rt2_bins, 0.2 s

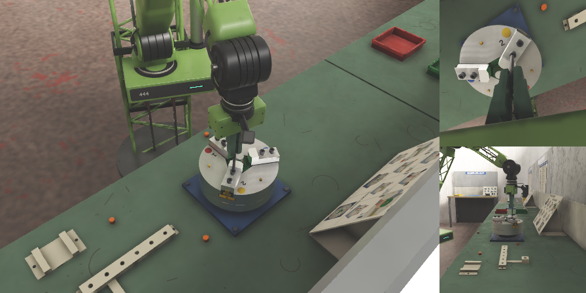R 827 93 199, 0 0 -100, 22 -97 0, 5. Base. Camera 1393 -103 838, -67 19 -72, 25 97 2

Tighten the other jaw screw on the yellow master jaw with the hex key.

0 129 128 129 128 128 191 255 128 128 128
